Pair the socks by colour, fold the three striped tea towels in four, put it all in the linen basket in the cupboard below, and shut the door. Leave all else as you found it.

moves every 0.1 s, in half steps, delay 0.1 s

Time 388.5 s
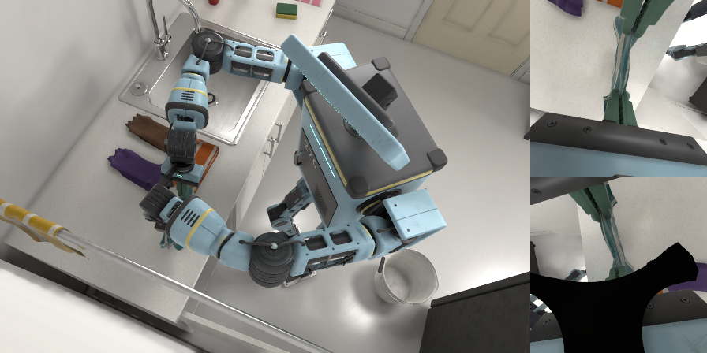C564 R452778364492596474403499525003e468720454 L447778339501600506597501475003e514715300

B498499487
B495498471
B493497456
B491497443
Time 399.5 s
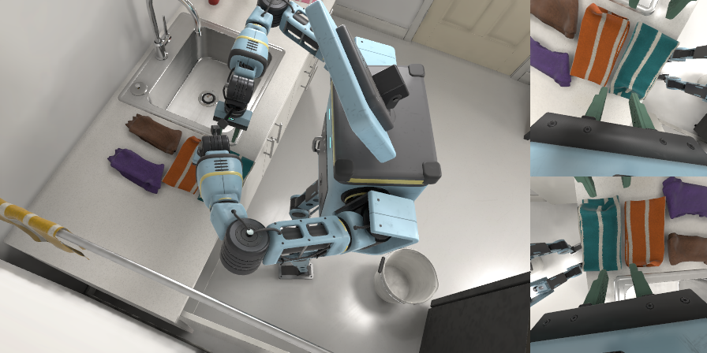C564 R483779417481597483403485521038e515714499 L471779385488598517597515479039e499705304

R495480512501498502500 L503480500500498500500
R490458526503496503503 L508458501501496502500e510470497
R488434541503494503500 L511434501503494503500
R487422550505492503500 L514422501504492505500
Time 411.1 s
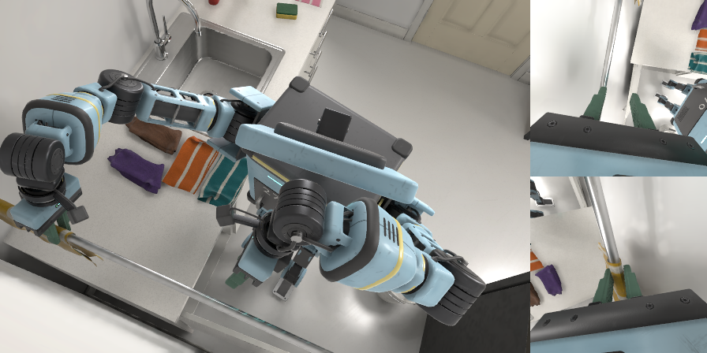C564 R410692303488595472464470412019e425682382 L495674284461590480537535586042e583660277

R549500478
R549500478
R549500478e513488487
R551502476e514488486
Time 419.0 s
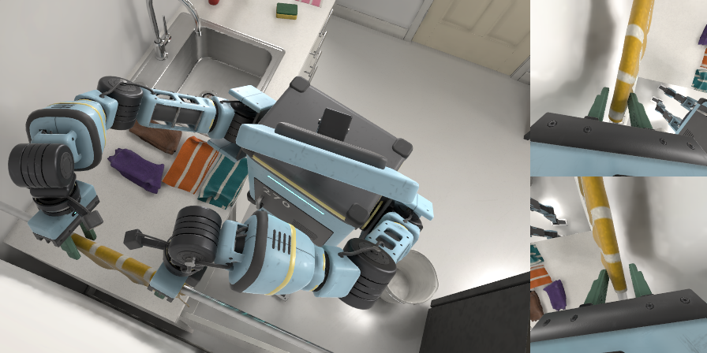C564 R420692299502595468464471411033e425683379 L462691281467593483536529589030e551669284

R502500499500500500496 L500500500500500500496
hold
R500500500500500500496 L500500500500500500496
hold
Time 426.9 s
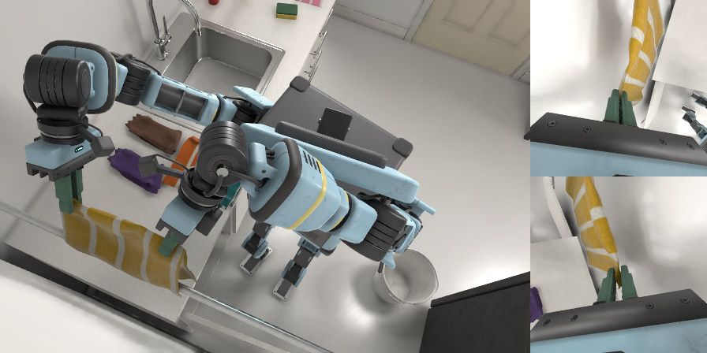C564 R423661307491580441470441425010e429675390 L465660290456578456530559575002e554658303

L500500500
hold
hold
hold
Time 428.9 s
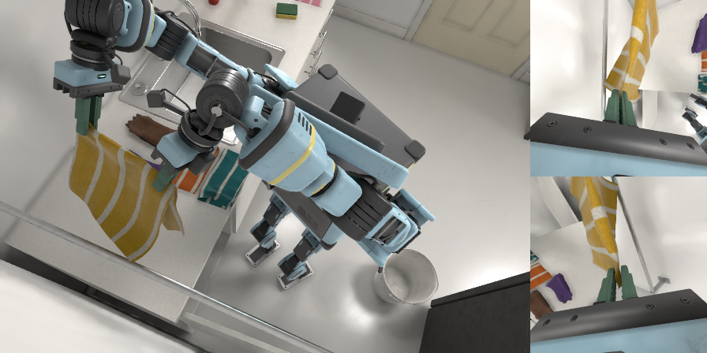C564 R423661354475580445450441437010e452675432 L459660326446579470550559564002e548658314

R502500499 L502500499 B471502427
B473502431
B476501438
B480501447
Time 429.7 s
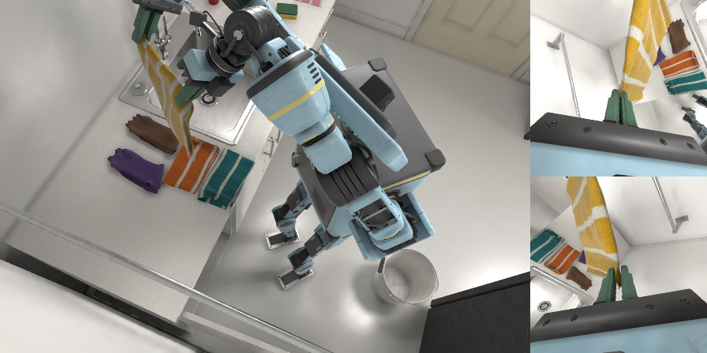C564 R439661404459580456433441455010e490675470 L465660367439579488567559545002e545659328

hold
hold
hold
hold
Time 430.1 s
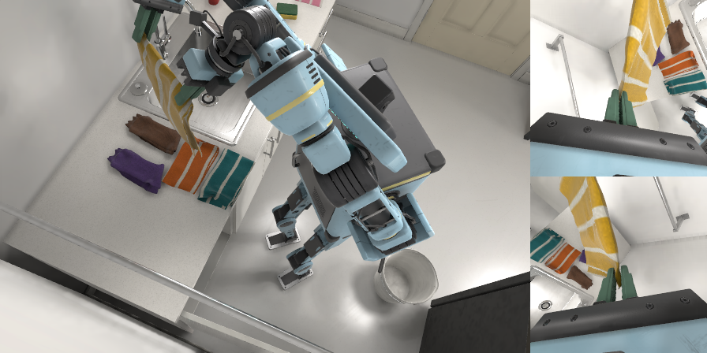C564 R438661404460580456433441455010e490675469 L464660366439579489567558545002e545659327

hold
hold
hold
hold
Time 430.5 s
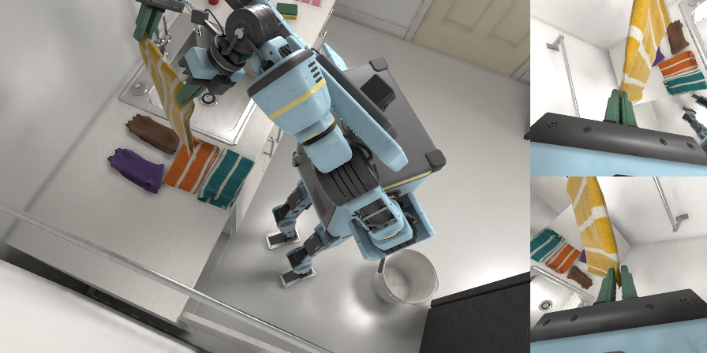C564 R439661404459580456433441455010e490675470 L464660366439579489567559545002e545658328

hold
hold
hold
hold
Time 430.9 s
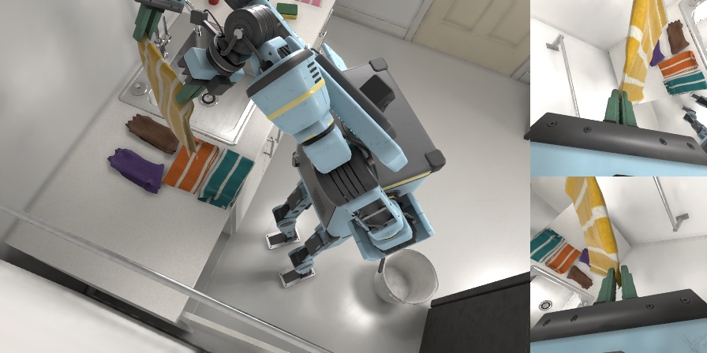C564 R439661404459580456433441455010e490675470 L464660366439579489567559545002e545658328

hold
hold
hold
hold
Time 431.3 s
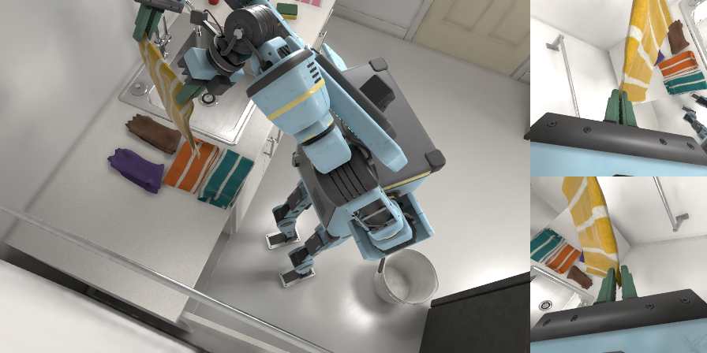C564 R439661404460580456433441455010e490675470 L464660366439579489567559545002e545658328

hold
hold
hold
hold
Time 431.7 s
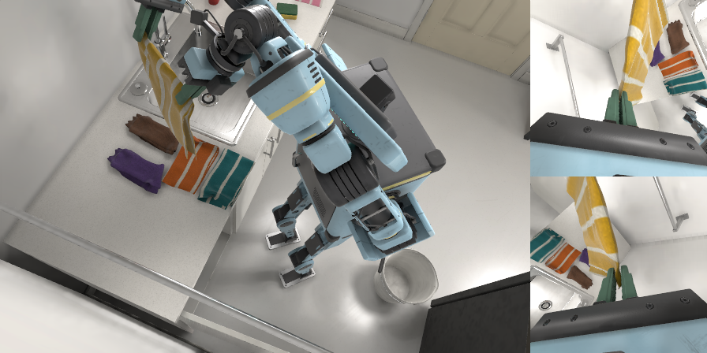C564 R439661404459580456433441455010e490675470 L464660366439579489567559545002e545658328

hold
hold
hold
hold
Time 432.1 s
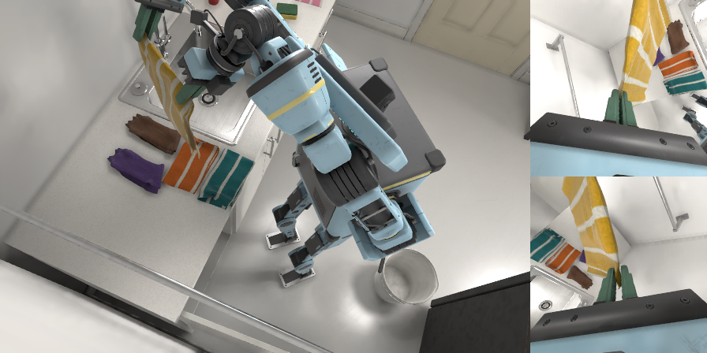C564 R439661404459580456433441455010e490675470 L464660366439579489567559545002e545658328

hold
hold
hold
hold
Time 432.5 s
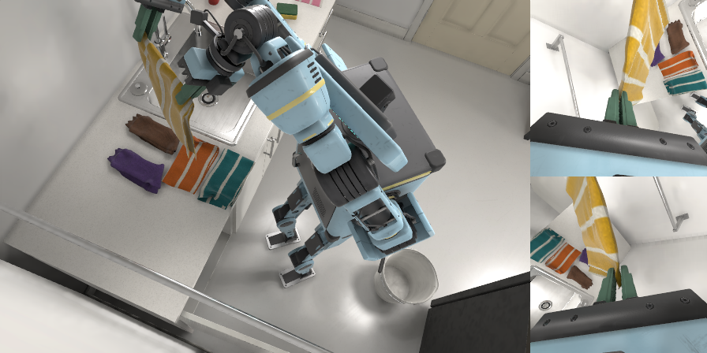C564 R439661404460580456433441455010e490675470 L464660366439579489567559545002e545658328

hold
hold
hold
hold
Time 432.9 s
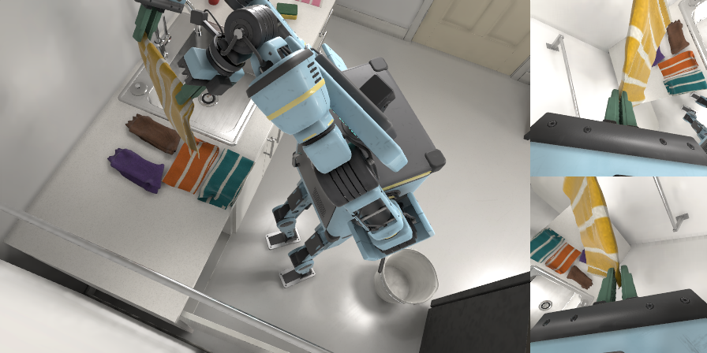C564 R439661404459580456433441455010e490675470 L464660366439579489567559545002e545658328

hold
hold
hold
hold
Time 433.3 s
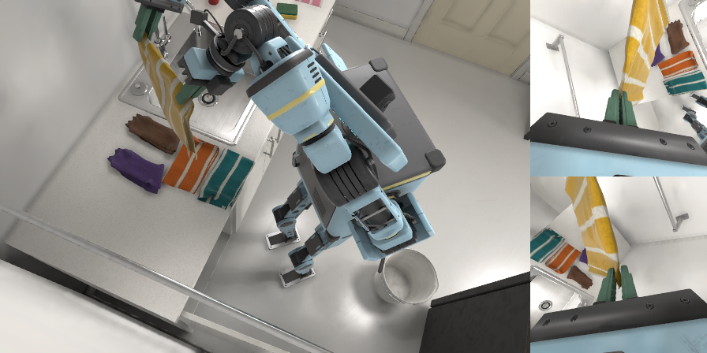C564 R439661404459580456433441455010e490675470 L464660366439579489567559545002e545658328

hold
hold
hold
hold
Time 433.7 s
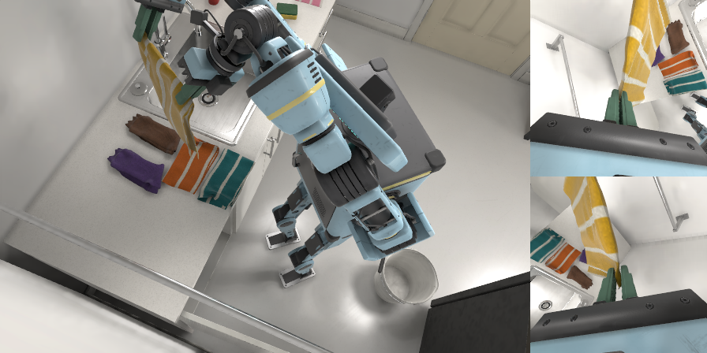C564 R439661404459580456433441455010e490675470 L464660366439579489567559545002e545658328

R505504491500496503500 L509506492498496501500
R502522475500494503500 L512522483498492501500
R491548458500490500500 L507548471500490500500
R481566446500488500500 L501568460499486498500
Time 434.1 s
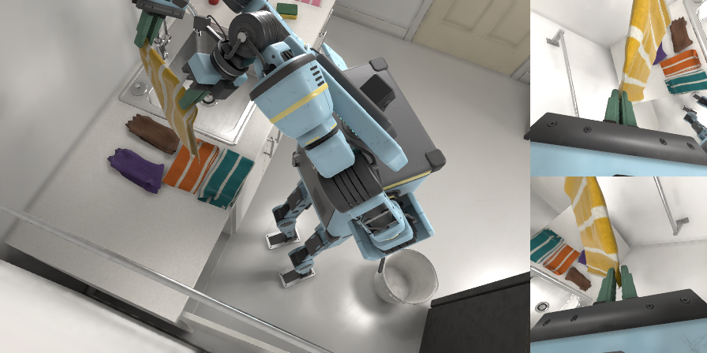C564 R439666399461580454436440452010e488678470 L466665363439578485564560548002e546658321

R479572443500486500500 L497574456497484497500e502502449
R480570444500486500500 L498574457499484496500e503504456
R482570447500486500500 L501572460500486497500e500506459
R483572444500486500500 L501572460499486498500
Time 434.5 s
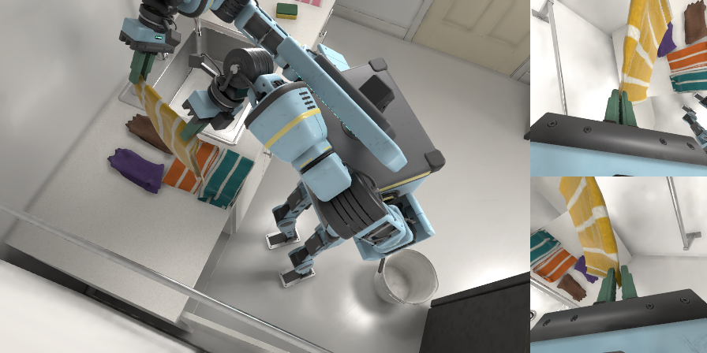C564 R434682387466580450441441445010e481685468 L466682354443579477559559555002e546659310

R480574444502488499500e479526481 L498572460497484497500
R480574444502488499500e481522480 L495574460499484496500
R481572446500486500500 L495574460500484497500
R480574447500486500500 L497574461499484498500
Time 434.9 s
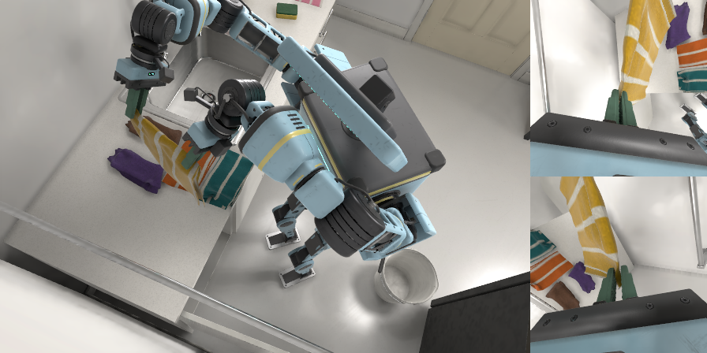C564 R430698374472581448447442439010e476691463 L465698345448580470554558561002e544662303

R480572447500486500500 L495572463497486497500e489514483
R481572446500486500500 L492574462499486496500e489514486
R480574447500488500500 L491576464500484497500
R478572445500488500500 L491572464499484498500
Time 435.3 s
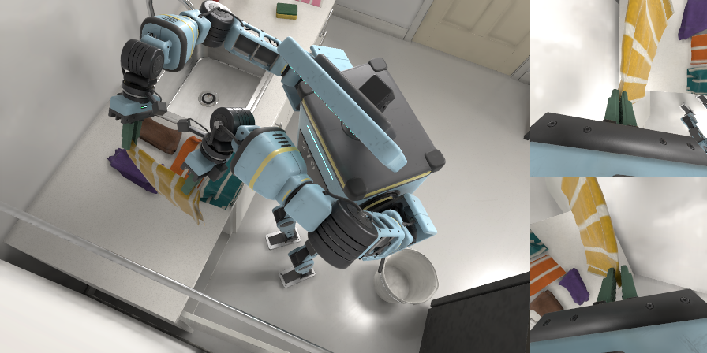C564 R426714363477581446453442434010e471698456 L463714337453580463548558566002e541665300

R478576445500488500500 L489574465500486497500
R480574447500488500500e486530457 L488574463500486497500
R479574450503488500500 L488576463500486497500
R479574450503490500500 L489574465500486497500e478526492
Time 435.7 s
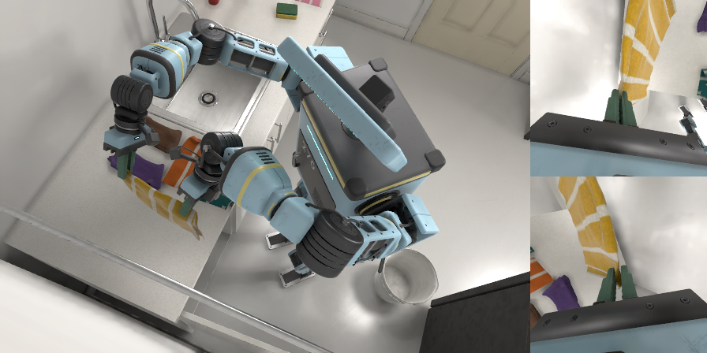C564 R421731351483581445459443429010e468706446 L461731329459581458541557571002e536671297

R480576447502490499500 L489576465500486497500e476528493
R478576448502488499500 L488576466500486497500e476530493
R479576450500488500500 L486576465500488497500e475534492
R479572453501490502500 L488572466500488497500e477534491
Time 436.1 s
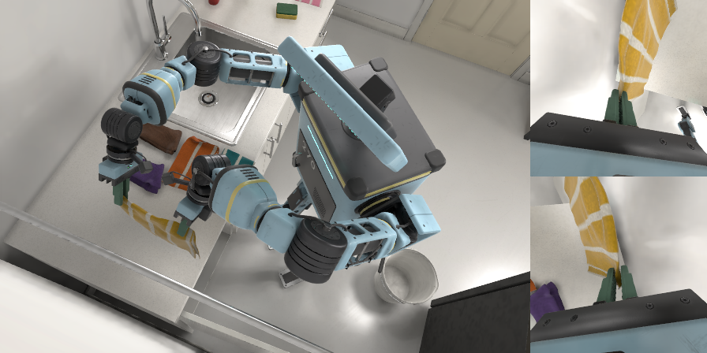C564 R417748340489582444465444425010e466714433 L458748321465582455535556575002e531678296

R484556462503492500500 L491556474502490499500e482528494
R488540473 L496538483502492499500
R495516488498498501500 L498516491
hold
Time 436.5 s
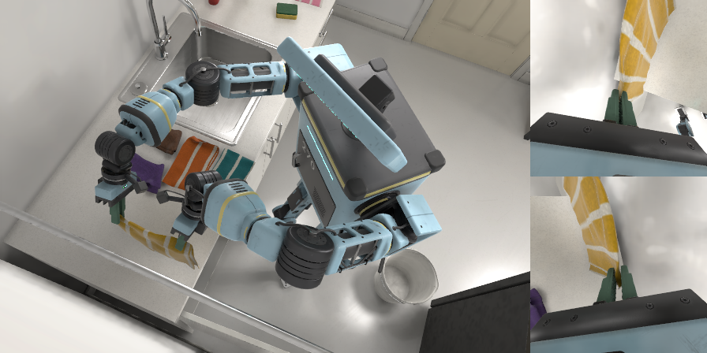C564 R414757334491583444469445423010e467719424 L457757316469583454531555577002e528682294

R500500503500500500500
hold
hold
hold
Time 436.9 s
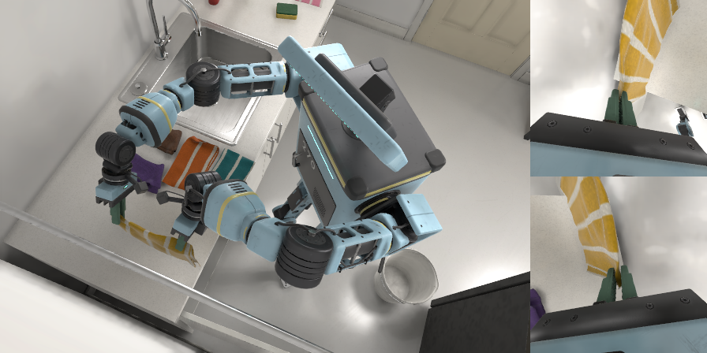C564 R414757334491583444469445423010e467719424 L457757316469583453531555577002e528683295

hold
hold
hold
hold
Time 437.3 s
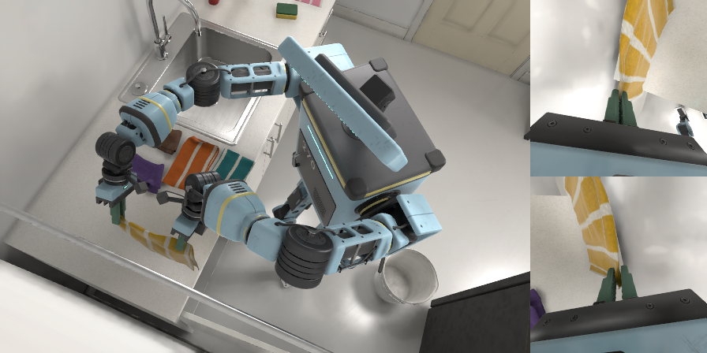C564 R414757334491583444469445423010e467719424 L457757316469583453531555577002e528683295

hold
hold
hold
hold
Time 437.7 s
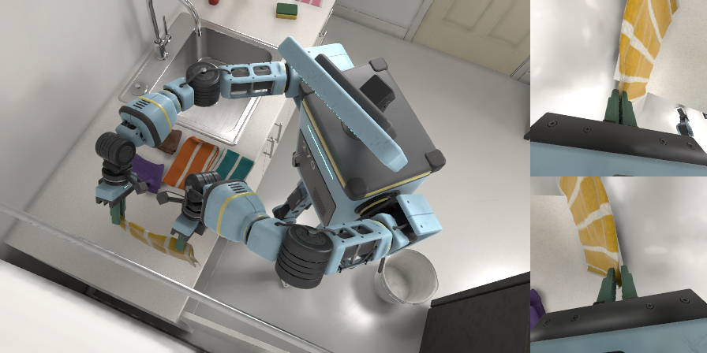C564 R414757334491583444469445423010e467719424 L457757316469583453531555577002e528683295

hold
hold
hold
hold
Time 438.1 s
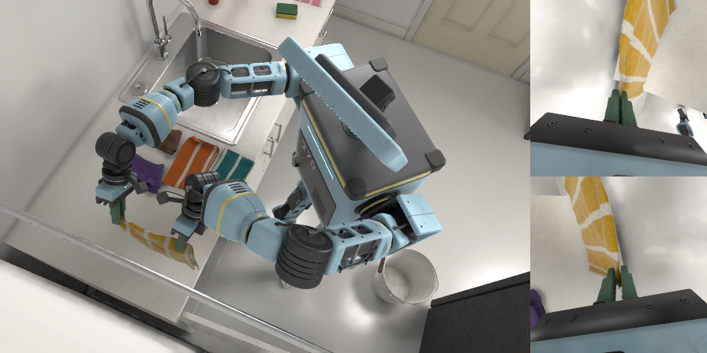C564 R414757334491583444469445423010e467719424 L457757316469583453531555577002e528683295

hold
hold
hold
hold
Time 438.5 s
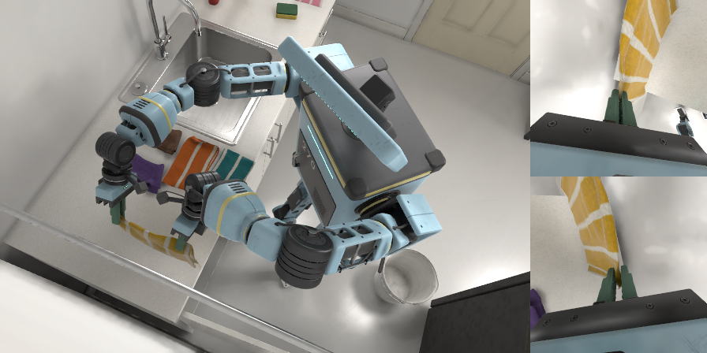C564 R414757334491583444469445423010e467719424 L457757316469583453531555577002e528683295

hold
hold
hold
hold
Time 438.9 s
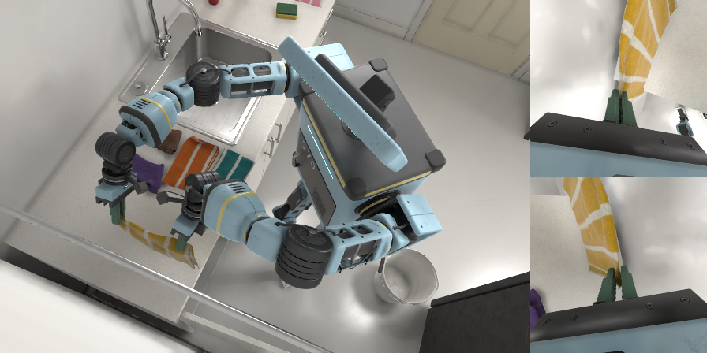C564 R414757334491583444469445423010e467719424 L457757316469583453531555577002e528683295

hold
hold
hold
hold
hold
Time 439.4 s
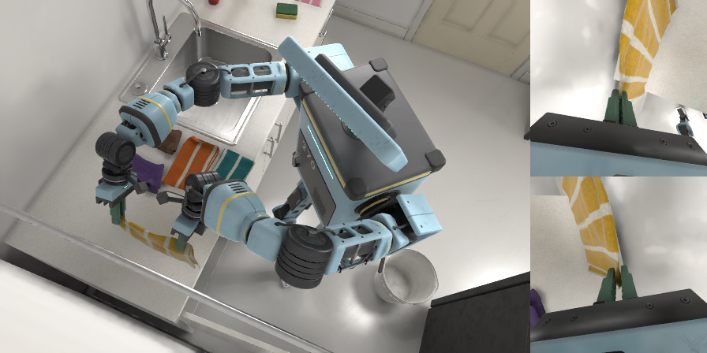C564 R414757334491583444469445423010e467719424 L457757316469583453531555577002e528683295

hold
R496516501502500499500 L498516501502500499500
R494534502 L495532504504500499500
R494552505503500497500 L494548505504500499500
R492558506506500498500 L494556508504500499500
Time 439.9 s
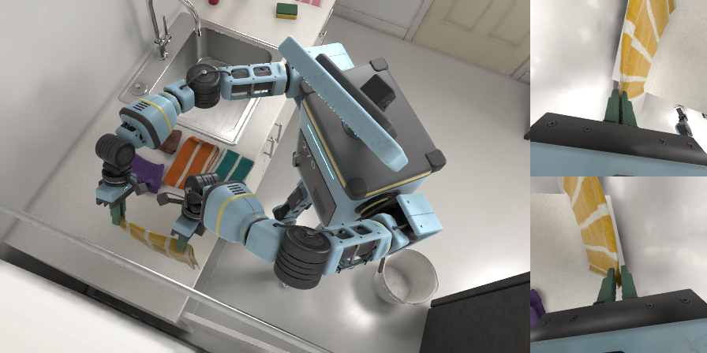C564 R414762334492583445468446422010e467723423 L456761317469584455532554578002e526686294

R495560509506500498500 L495558509506502498500
R498558510506500498500 L500556510507502499500e486526501
R504556515 L507554515504500499500e486520509
R509552521503500497500 L511550522504500499500
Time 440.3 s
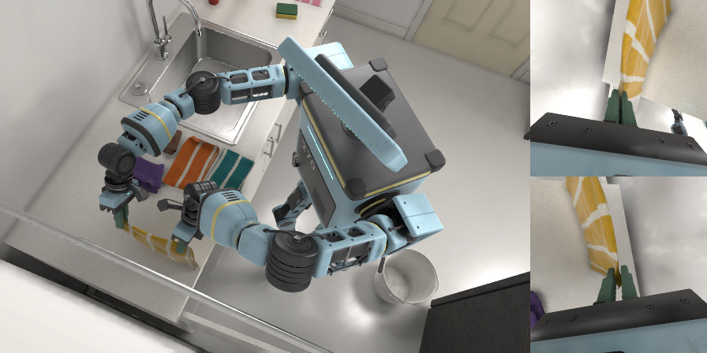C564 R413775336494586449467450420010e467729423 L455774319470586459533550580002e522692295

R514548533e493516542 L514548533
R517546540502500499500 L517546540502500499500
R520544546 L521546545502500499500
R522544549502500499500 L524544548
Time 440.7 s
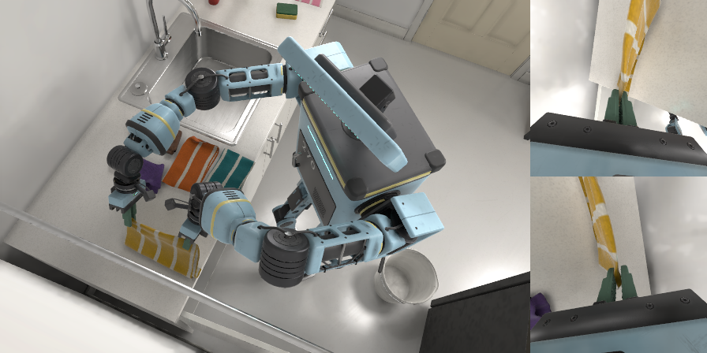C564 R416785344495587450467451419010e465733434 L459784326470587460533549581002e518697299

R521544547504500499500 L522544549502500499500
R520544546 L520544546502500499500e484522534
R518544544 L517542543503500500500e484520534
R517544543 L517542543e484528531
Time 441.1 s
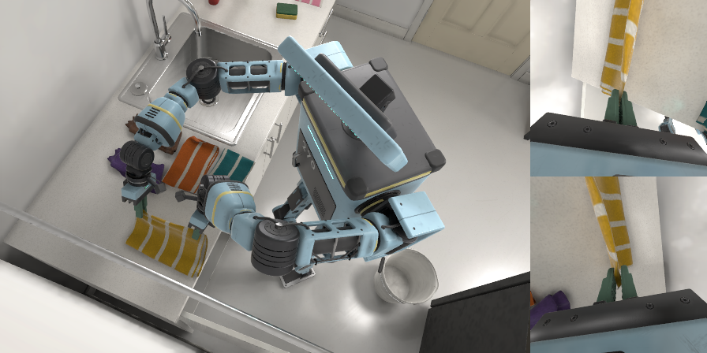C564 R421795354495587452467453418010e466737446 L463794337471587461533547581002e514702306

R516544544 L518544544e484546521
R514540543 L516540544e485550520
R517542543 L517544543e485550523
R517542543 L517542543e488554520
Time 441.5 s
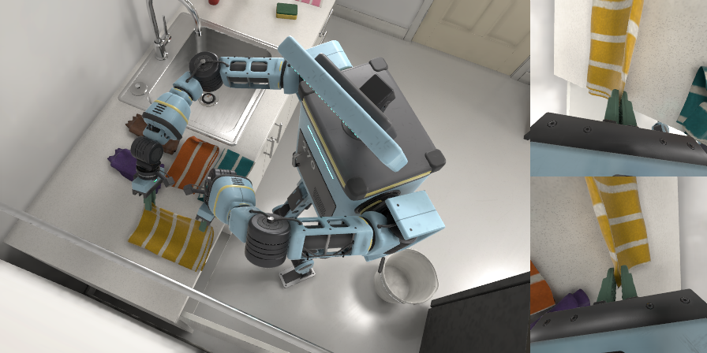C564 R425804364495587452467453418010e467741455 L467804346471588462533547582002e511712311

R517540546 L518538547e490558519
R517536546 L518536544e492560519
R514530535 L514530535e496548517
R509520524 L509520524e498536510
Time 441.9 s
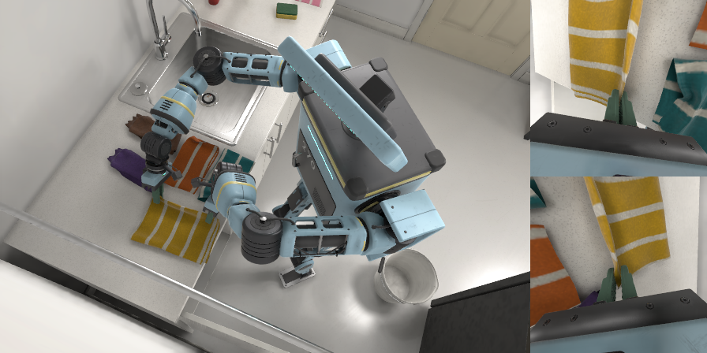C564 R429813373495587452467453418010e470743464 L471812356471588462533547582002e509724315

R505510512 L505508512e498520504
hold
L501504502
hold
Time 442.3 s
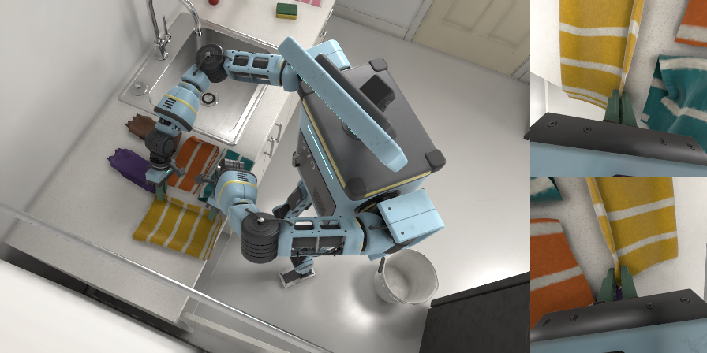C564 R430815376495587452467453418010e470744465 L472813358470587461533547582003e509726316

hold
R496482493 L498486491
R493460485e494476489 L494466484
R490440475 L490446475
R487432469 L486434467
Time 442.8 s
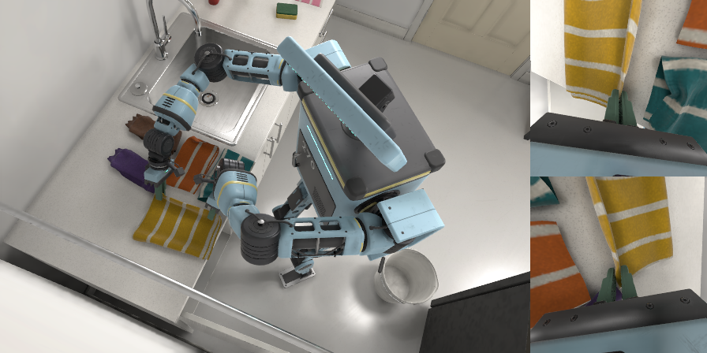C564 R429809374495587452467453418010e469740463 L471808356471588462533547582002e510722312

R486432465 L484432464
R484432462 L483434460
R483436460 L483438460e515456467
R483440457 L483440457
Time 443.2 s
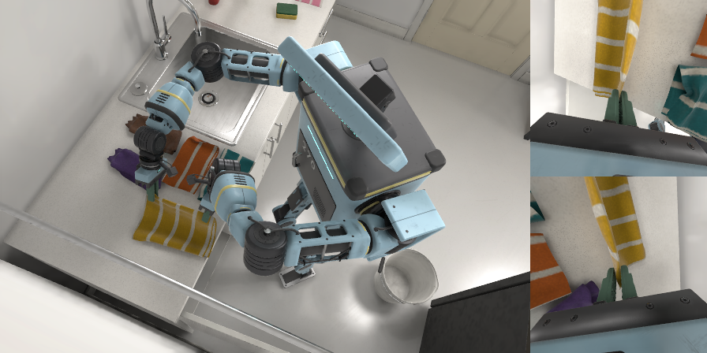C564 R425794366495587452466453418010e467734456 L468794348471588462533547582002e512712304

R483442454e492470452 L480442454
R481446451498500501500e494472448 L481448451497500500500
R480448447e495478444 L480450447
R478452445498500501500e499480439 L478450445
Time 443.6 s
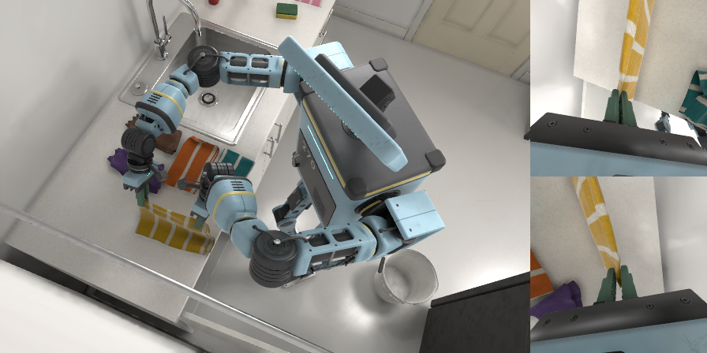C564 R421782355495587451467453418010e465729445 L463782338471587461534548581002e516705296

R479452443497500503500 L476452442498500501500
R476454439 L476456439497500503500
R473458436 L475460435
R475462435498500501500 L473462436497500500500
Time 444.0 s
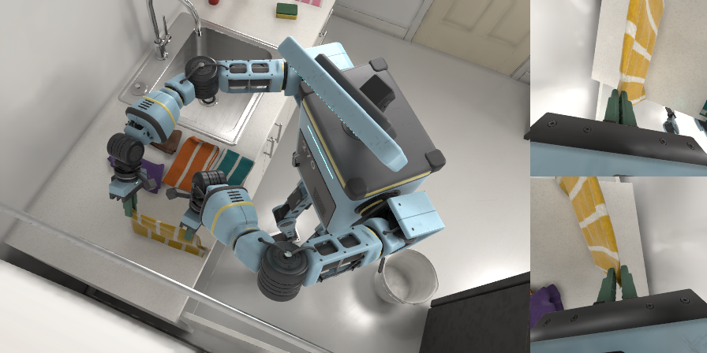C564 R416772342494586450467451419010e466725428 L458771325470587460533549581002e521701288

R481474448 L478470448
R486484465498502501500 L485480463498498501500
R492490484 L493492482
R496496495498500501500 L497498497498500501500
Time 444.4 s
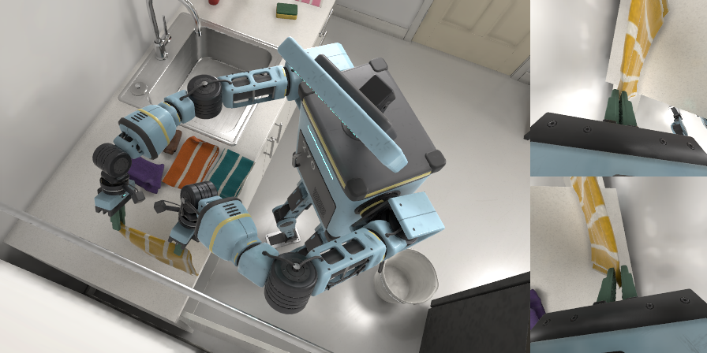C564 R412766332494586449467450420010e470723414 L454766315470586459533550580002e524700284

hold
hold
hold
hold
